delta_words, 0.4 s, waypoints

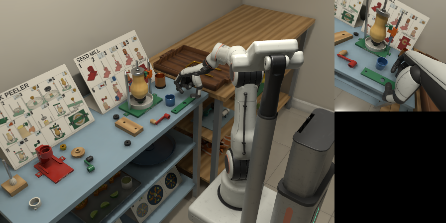R 66 942 1408, -15 98 -15, -78 -3 62, 24, tips 23 35 155, 24 98 156, 9 62 105, -14 57 94, -30 56 84. Base. Camera 985, -2 59 80, 100 4 0

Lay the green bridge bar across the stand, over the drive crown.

R left 10 down 33 near 14 open 1t500500500i500500500m500500500l500500500 B500501500
